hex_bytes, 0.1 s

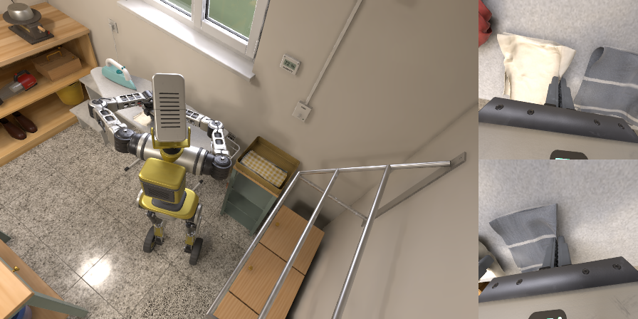R -191 1286 1103, -2 99 10, 82 7 -57, 3. L -342 1286 1191, 2 99 14, 82 7 -57, 3. Base. Camera 2195, 14 80 58, 98 -18 0

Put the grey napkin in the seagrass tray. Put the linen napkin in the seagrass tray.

8027F17E0800800800FFE8047F07DA800800800FF4800800800
